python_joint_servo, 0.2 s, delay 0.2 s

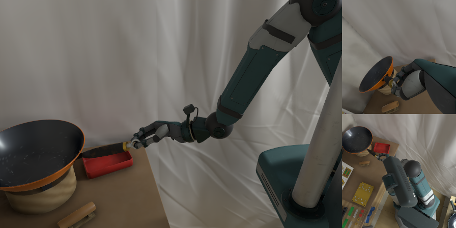R joints -74 24 136 -49 90, 176 544 1005, -38 88 -28, 92 33 -22, 10, tips 15 34 124, 24 60 125, 6 58 124. Torso joints 611. Base. Camera -425 505 1468, 85 -8 -52, -9 -100 1
arm.servo_j([-1.299, 0.415, 2.366, -0.848, 1.574])
arm.gripper.move(0.010)
arm.move_thumb(0.015, 0.034, 0.124)
arm.move_index(0.024, 0.060, 0.125)
arm.move_middle(0.006, 0.058, 0.124)
torso.move(0.611)
base.move(0.000, 0.000, 0.000)

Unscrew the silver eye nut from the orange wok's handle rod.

arm.servo_j([-1.305, 0.364, 2.346, -0.841, 0.652])
arm.gripper.move(0.000)
arm.move_thumb(0.016, 0.038, 0.122)
arm.move_index(0.023, 0.056, 0.124)
arm.move_middle(0.006, 0.056, 0.124)
